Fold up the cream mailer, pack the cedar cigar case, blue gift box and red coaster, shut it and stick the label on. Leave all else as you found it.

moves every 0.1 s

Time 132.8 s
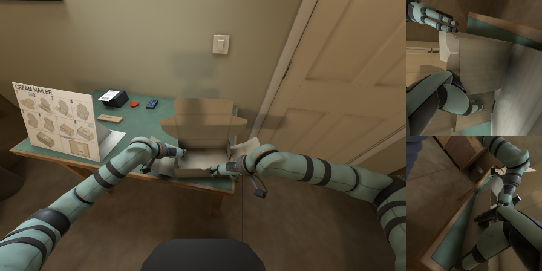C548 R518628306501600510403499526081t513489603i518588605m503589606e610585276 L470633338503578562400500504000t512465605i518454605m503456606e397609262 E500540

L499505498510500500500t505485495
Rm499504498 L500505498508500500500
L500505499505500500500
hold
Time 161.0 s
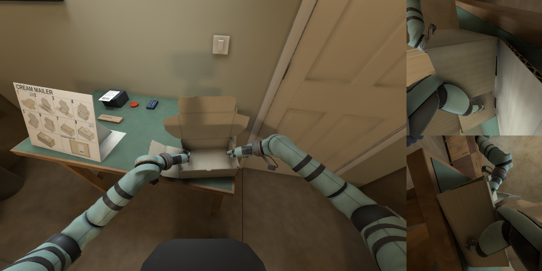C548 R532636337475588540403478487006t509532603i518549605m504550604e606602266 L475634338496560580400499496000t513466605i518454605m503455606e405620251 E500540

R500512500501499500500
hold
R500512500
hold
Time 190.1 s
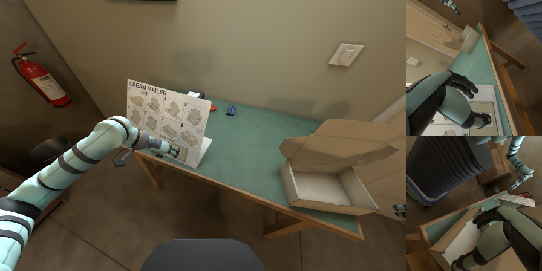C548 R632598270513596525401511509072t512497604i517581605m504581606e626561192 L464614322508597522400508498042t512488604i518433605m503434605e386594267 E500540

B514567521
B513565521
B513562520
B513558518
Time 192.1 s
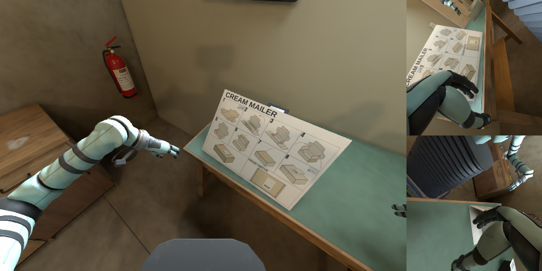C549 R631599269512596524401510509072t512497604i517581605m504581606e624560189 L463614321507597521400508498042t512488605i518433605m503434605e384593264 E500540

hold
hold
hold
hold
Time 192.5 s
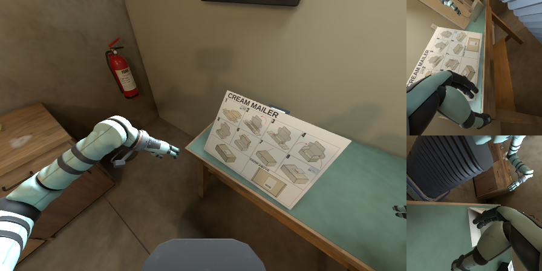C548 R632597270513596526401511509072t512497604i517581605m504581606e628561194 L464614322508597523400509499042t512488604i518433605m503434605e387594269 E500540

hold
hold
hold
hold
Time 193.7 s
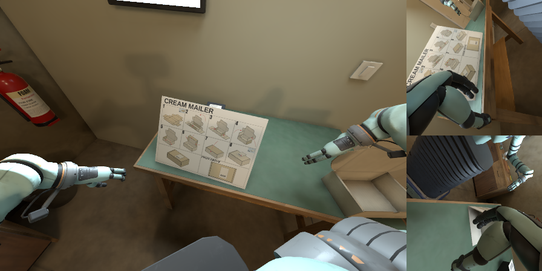C545 R596599328499596528409511461072t512497604i517581605m504581606e629562257 L424615294497597523413509452042t512488605i518433605m503434605e381595209 E472538

E354491
E367492
E391493
E422495
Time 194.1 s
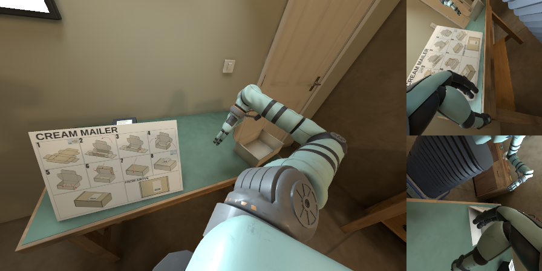C540 R523601366483596523446511416072t512497604i517581605m504581606e590564325 L400617241484597517455509411042t512488605i518433605m503434605e412597146 E437536

hold
hold
hold
hold
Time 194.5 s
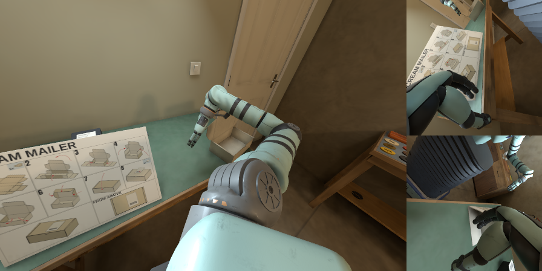C538 R503602368480596520459511409072t512497604i517581605m504581606e575565338 L399618226482597515469509405042t512488605i518433605m503434605e426598134 E429536

hold
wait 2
B501499502
B505495512
B511489528
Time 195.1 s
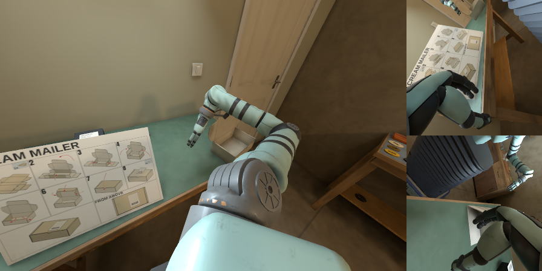C538 R502601368480596520460511409072t512497604i517581605m504581606e574565339 L399618226481597515469509405042t512488605i518433605m503434605e425598135 E428536

B517483544
B522478555
B525476562
B525476563
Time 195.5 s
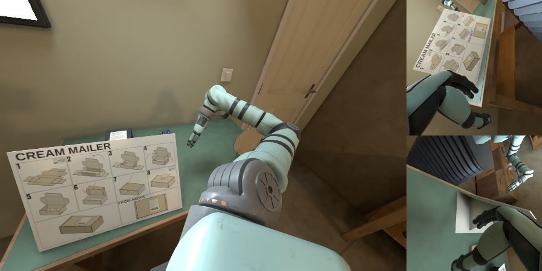C538 R502602368480596520460511409072t512497604i517581605m504581606e578565334 L399618225481597515469508405042t512488605i518433605m503434605e424598134 E428536

B522478557
B518482547
B513488533
B506494516
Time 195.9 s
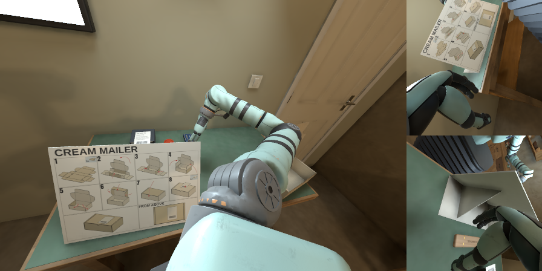C538 R503602367480596520460511409072t512497604i517581605m504581606e577564336 L400618225482597515469508405042t512488605i518433605m503434605e427597133 E428536

hold
hold
hold
hold
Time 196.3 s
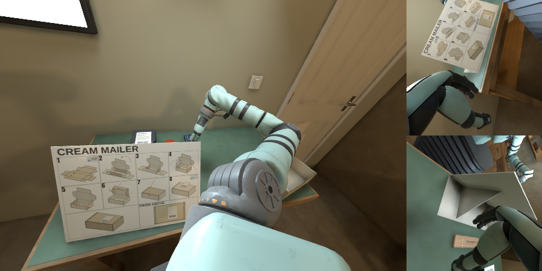C538 R502601368480596520460511409072t512497604i517581605m504581606e574565338 L399618226481597515469509405042t512488605i518433605m503434605e426598135 E428536

hold
hold
hold
hold
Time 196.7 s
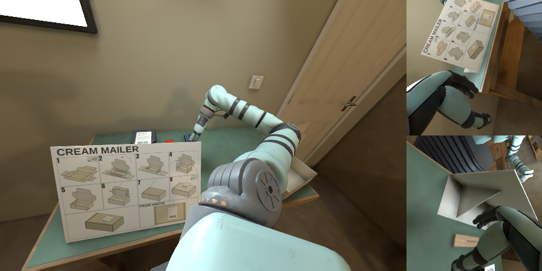C538 R502602368480596520460511409072t512497604i517581605m504581606e575565338 L399618226481597515469509405042t512488605i518433605m503434605e426598134 E428536

R495504498500496501500i500501500m500501500
R487512498499491503500
R477520497497485504500
R470527496496481505500
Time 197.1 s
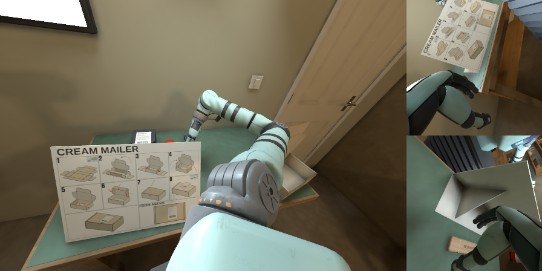C538 R494609367473595513476506403073t512497604i517582605m504582606e569567342 L399618226481597515469509405042t512488605i518433605m503434605e426598134 E428536

R467530496496479506500
R466530496496478507500
R466530496496478506500
R468528496496479505500
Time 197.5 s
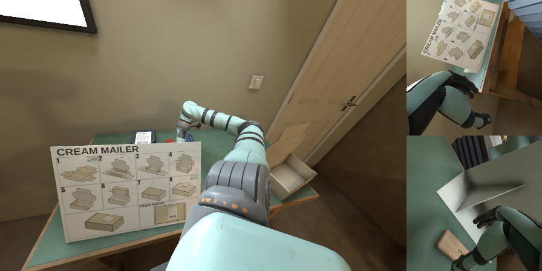C538 R479624365464593494509498400073t512497604i517582605m504582606e553574351 L400618225481597515469508405042t512488605i518433605m503434605e426597134 E428536

R475522497497484504500
R483514497498489503500
R492506497499495502500
R498500498
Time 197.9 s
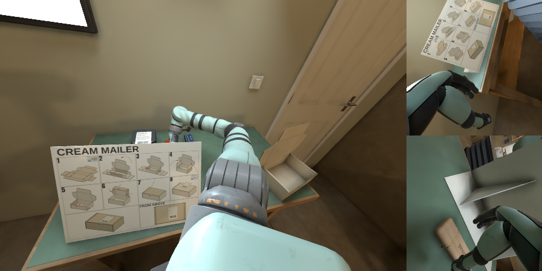C538 R473630364462591486523494403073t512497604i517582605m504582606e541580354 L400618225481597515469508405042t512488605i518433605m503434605e426597134 E428536

hold
hold
R495504495t500503500i500497500m500498500
R489509491t500505500i500495500m500496500
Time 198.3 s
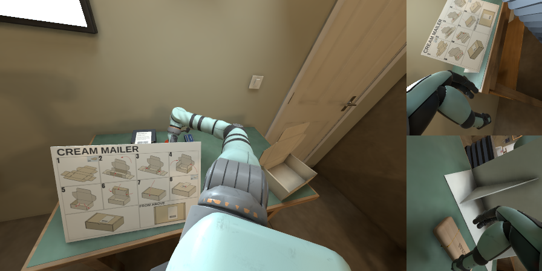C538 R471631363462591486523495403070t513498605i517581605m504581606e540581354 L400618225481597515469509405042t512488604i518433605m503434605e426598134 E428536

R487513489t500505500i500495500m500496500
R489516490t500505500i500495500m500495500
R494518494t500505500i500495500m500495500
R498517498t500505500i500495500m500495500
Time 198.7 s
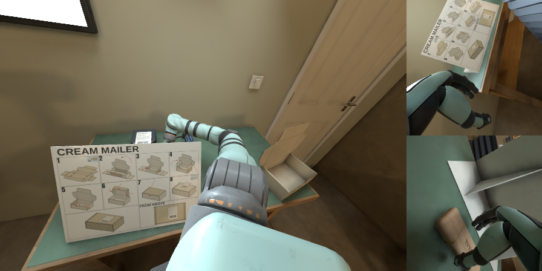C538 R467639360462591486523495403058t513505605i517574605m504575606e537587352 L400618225481597515469509405042t512488604i518433605m503434605e426597134 E428536

R500512499t500504500i500495500m500495500
R501506499t500504500i500495500m500495500
R501501499t500504500i500495500m500495500
Rt500504500i500495500m500495500
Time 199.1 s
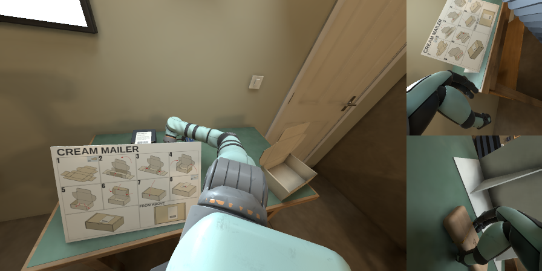C538 R467642360461591486523495403047t513509605i517568605m504569606e536590352 L400618225481597515469509405042t512488605i518433605m503434605e426597134 E428536

Rt500504500i500495500m500495500
Rt500504500i500495500m500495500
Rt500499500i501500500m500499500
Rt501510499i500494499m500497499
Rt501521496i500488498m500494498
Rt502529493i499483496m500491497
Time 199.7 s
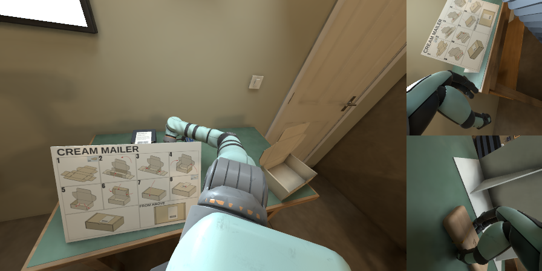C538 R467642360461591486523495403041t513512604i518565605m504566605e536590352 L400618225481597515469509405042t512488605i518433605m503434605e426597134 E428536

hold
Rt502528493i500481496m500489497
R501497499i500481496
R501493499
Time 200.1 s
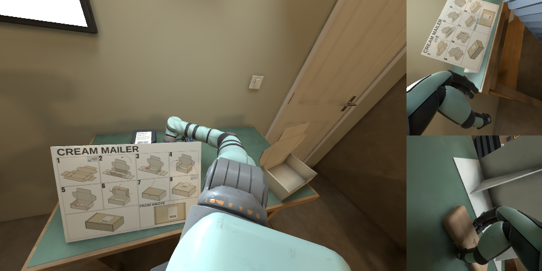C538 R467642360461591486523495403040t513512604i518564605m503565605e536590352 L400618225481597515469509405042t512488604i518433605m503434605e426597134 E428536

R501487499
R504480501
R509474504500501500500
R517472507501503500500
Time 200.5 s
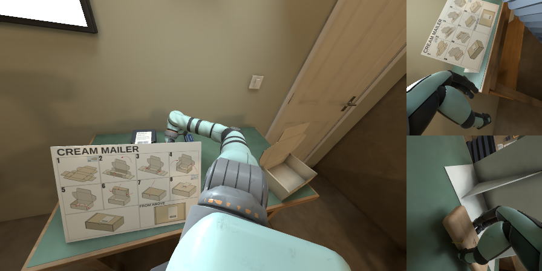C538 R468634361461591487522495403040t513512604i518564605m503565605e539584353 L400618225482597515469509405042t512488605i518433605m503434605e426597134 E428536

R526473508502506499500
R531473504503512498500
R534472500504517497500e542481487
R535471498505519496500e543484482
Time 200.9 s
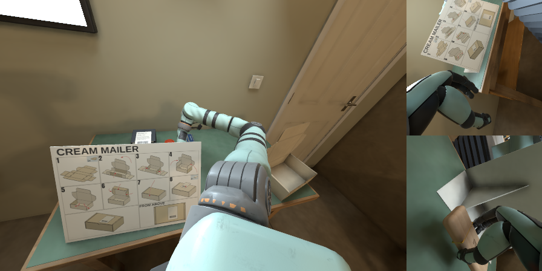C538 R483621364463593501501501400040t513512604i518564605m503565605e555574350 L400618225482597515469509405042t512488605i518433605m503434605e426597134 E428536

R535471497505520496500
R535472497504521496500
R534473497503521495500
R533473497503520495500
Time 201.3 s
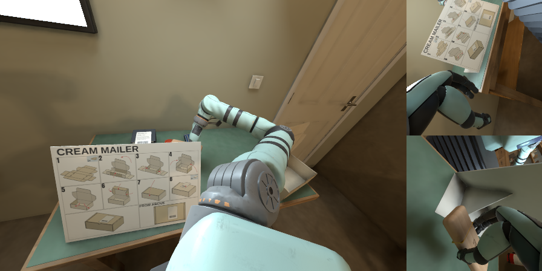C538 R498609364472594518470509405040t513512604i518564605m503565605e572569339 L399618226482597515469509405042t512488605i518433605m503434605e426598134 E428536

R532474498503519495500e525498476
R525480498503515496500e516504482
R517487498502510497500e510503488
R509493499500505498500e504502495
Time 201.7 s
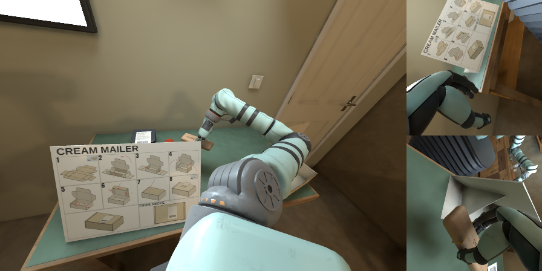C538 R508602363482595526453515413040t513512604i518564605m503565605e581568331 L399617226481597515469509405042t512488604i518433605m503434605e426597134 E428536

R503497500
hold
R501498499
B500500499
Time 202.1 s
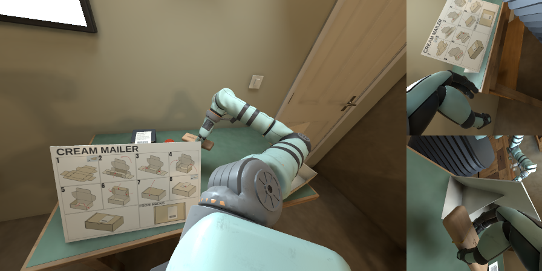C538 R509602364482595526452515413040t513512604i518564605m503565605e581568331 L400618225481597515469509405042t512488604i518433605m503434605e426597134 E428536

B498503492
B494508479
B491514465
B488520452
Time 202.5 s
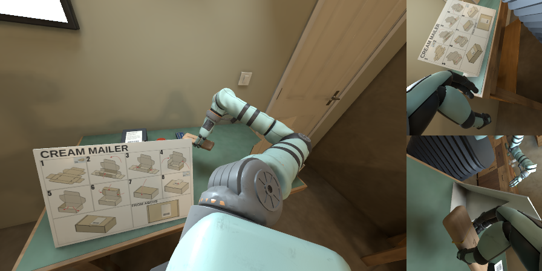C538 R509602363482595526452514413040t513512604i518564605m503565605e579568332 L400617225481597515469508405042t512488605i518433605m503434605e428597132 E428536

B485524441
B483527434
B483528431
B483528430
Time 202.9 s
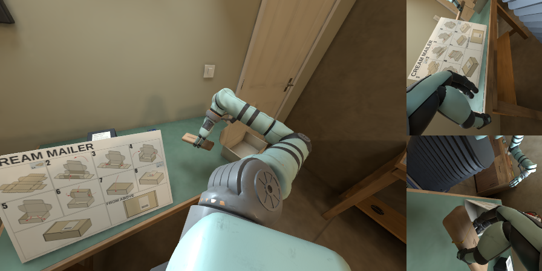C538 R508601363482595526452515413040t513512604i518564605m503565605e577568334 L399617225481597515469509405042t512488605i518433605m503434605e427597134 E428536

B484527433
B485525440
B487521449
B490516461
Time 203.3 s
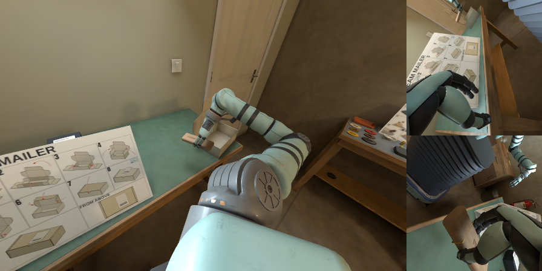C538 R508601364482595526452515413040t513512604i518564605m503565605e579569334 L399618226481597515469509405042t512488605i518433605m503434605e426598135 E428536

B494510475
B497504489
hold
hold
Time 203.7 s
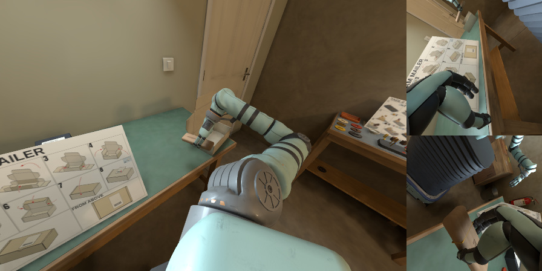C538 R508602364482595526452515413040t513512604i518564605m503565605e581568331 L399618226482597515469509405042t512488605i518433605m503434605e426597134 E428536

hold
hold
hold
R504500501501505501500
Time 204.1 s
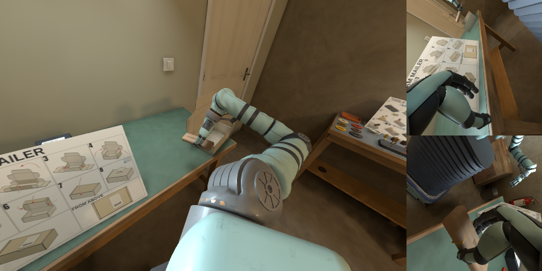C538 R509602364482595526451515414040t513512604i518564605m503565605e581568331 L399618226481597515469509405042t512488605i518433605m503434605e426597134 E428536

R508503505501510502500
R513505509501517504500
R518506513502523505500
R520507514503525505500
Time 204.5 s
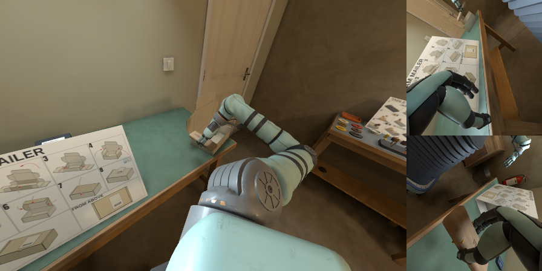C538 R515605369485593533428513432040t513512604i518564605m503565605e585574324 L400617225481597515469509405042t512488604i518433605m503434605e426597134 E428536

R520508514504526505500
R520508514504526505500
R519508515504526505500
R516507518504526504500m501490498
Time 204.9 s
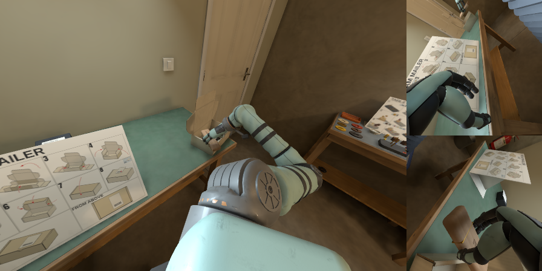C538 R523609377494591542406509466040t513512604i518564605m503565605e588584313 L399618226482597515469509405042t512488605i518433605m503434605e426597134 E428536

R512506523503526504500e496519491
R506504531502526504500e492516502
R501503538501527503500e489510513
R498502542500527503500e486506521
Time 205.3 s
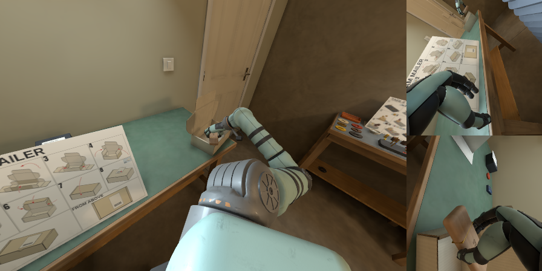C538 R526612390505590544400504502040t513512604i518564605m504565605e584590314 L399618226481597515469509405042t512488605i518433605m503434605e426597135 E428536

R497501543500526504500e484504524
R497501543501526504500e482505524
R497501543501527503500e479505525
R497501543502527503500
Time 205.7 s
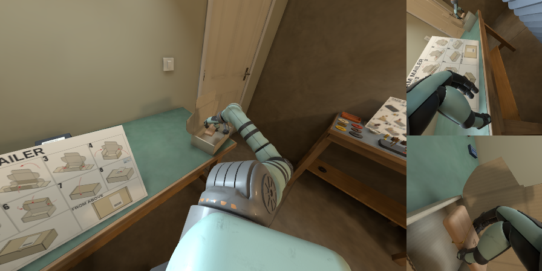C538 R525614411518591537411499546040t513512604i518564605m504565605e576592325 L399618226481597515469509405042t512488605i518433605m503434605e426598134 E428536

R497500541502525503500
R498500531502519503500
R499499520502513502500
R499497510501507500500
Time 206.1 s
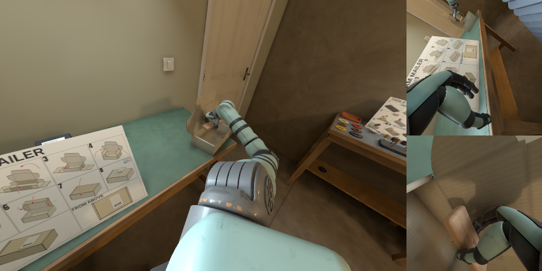C538 R525615424523592533426495567040t513512604i518564605m504565605e568592333 L399618225481597515469508405042t512488605i518433605m503434605e426597134 E428536

R500497502501502500500
hold
hold
R502506501500500499500
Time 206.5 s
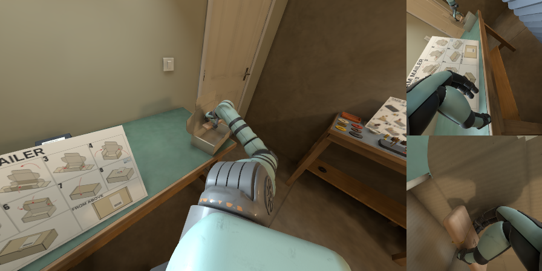C538 R524616424524591533426495567040t513512604i518564605m504565605e567593334 L399618225481597515469509405042t512488605i518433605m503434605e426598134 E428536

R504515503500501499500
R504524503
R503531501
R502533500
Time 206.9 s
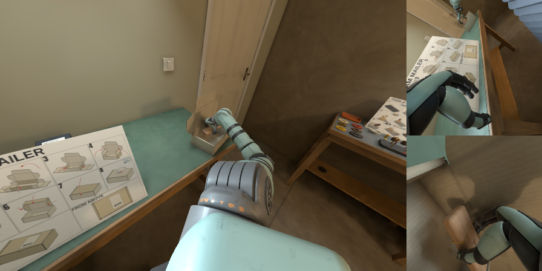C538 R526628426525591533427495568040t513512604i518564605m504565605e565597333 L399618225481597515469509405042t512488605i518433605m503434605e426598134 E428536

R501533499
R500526498
R501518498
R501511499e494509497
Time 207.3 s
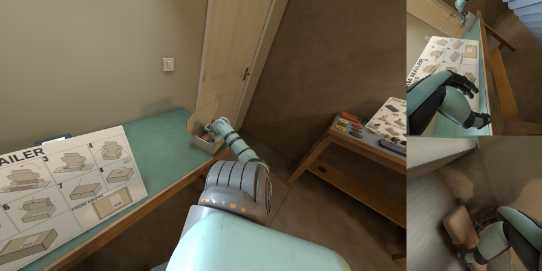C538 R526640426525591533427495568040t513512604i518564605m504565605e563602330 L399618225481597515469509405042t512488605i518433605m503434605e426597134 E428536

R500506499e495507498
R500501499
hold
Rt503529493
hold
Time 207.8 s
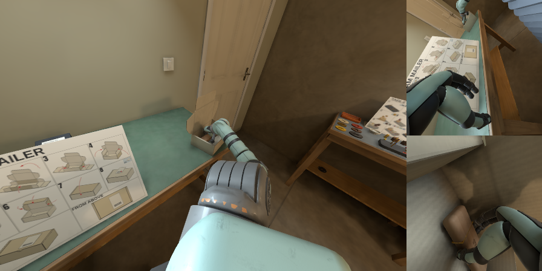C538 R526641426525591533427495568040t513512605i518564605m504565605e562604330 L400617225481597515469509405042t512488605i518433605m503434605e426597134 E428536

R501498499
hold
Rt501515498i499490499m500495499
R501498498500501500500t499500500i500499500m500499500
Rt500499500i500501500m500501500
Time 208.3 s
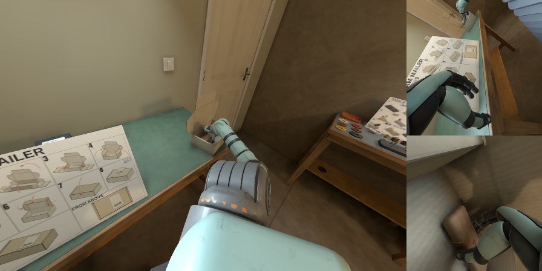C538 R526641426525591533427495569042t513511605i518565606m504565606e562604330 L400618225481597515469509405042t512488605i518433605m503434605e426597134 E428536

R501498498t500499500i500502500m500502500
Rt500499500i500502500m500503500
R501498499t500498500i500503500m500503500
R502495498t500494500i500507500m500506500
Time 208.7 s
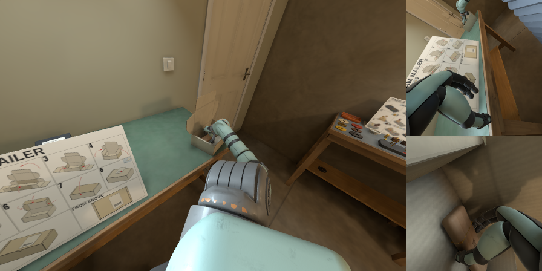C538 R526641426525591533428495569048t513508605i518568606m504569606e562604330 L400618225481597515469509405042t512488604i518433605m503434605e426597134 E428536

R502490498t500496500i500506500
R501483499m499503500
R500475499
R500466499t500501500
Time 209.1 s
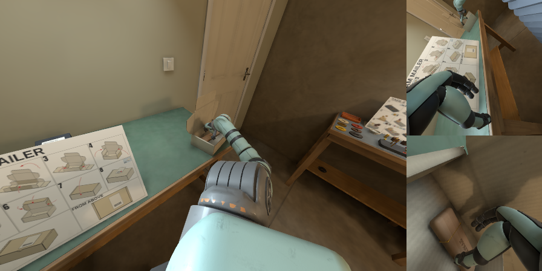C538 R527633425525591533428495569056t513505605i518573606m504573606e564601331 L400618225481597515469509405042t512488605i518433605m503434605e426597134 E428536

R501457499
R500456499
R501462499
R501474499
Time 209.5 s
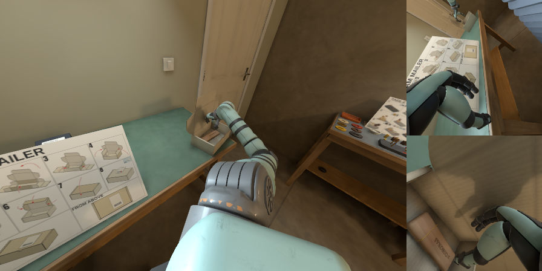C538 R527617425525591533428495569055t513505605i518573605m503573606e568593334 L400618225481597515469509405042t512488605i518433605m503434605e426597134 E428536

R500488499
hold
R501498499
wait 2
R499498489499498501500t500497500i500503500m500504500
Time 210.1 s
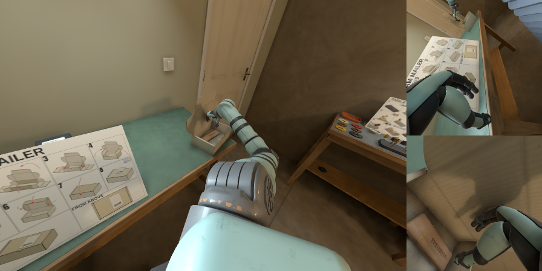C538 R527614425525591533428495569055t513505605i518573606m503573606e568591334 L400617225481597515469509405042t512488604i518433605m503434605e426597134 E428536

R496498477498496502500t500491500i500509500m500509500
R493496464497492503500t500488499i500509500m500512499e514506482
R491496453495489504500t500491500i500508500
R489496447494488504500m500504500
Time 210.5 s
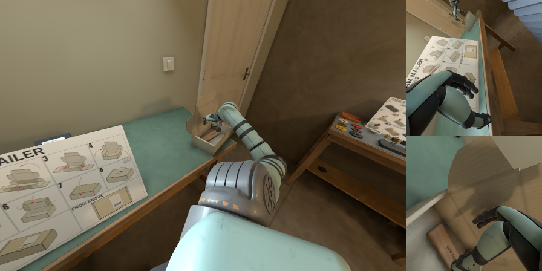C538 R523614411518593531420495560077t513495604i518583606m503584605e574593327 L400617225482597515469509405042t512488605i518433605m503434605e426597134 E428536

R489496446493488504500m500501500
R489496446493488503500e517498477
R488496446493487503500
R485498448493486502500
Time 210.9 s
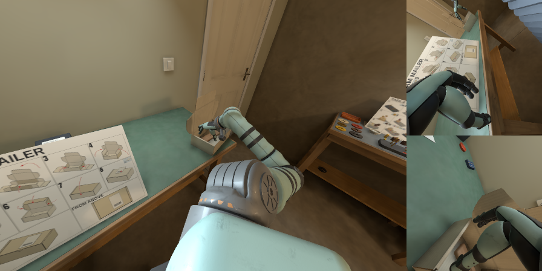C538 R518613387509596525411496545079t513493604i518585606m503585605e582592316 L399617226482597515469509405042t512488605i518433605m503434605e426597134 E428536

R484500453493487501500
R484501466494489501500
R486502480496491500500e499500502
R492501490498494500500
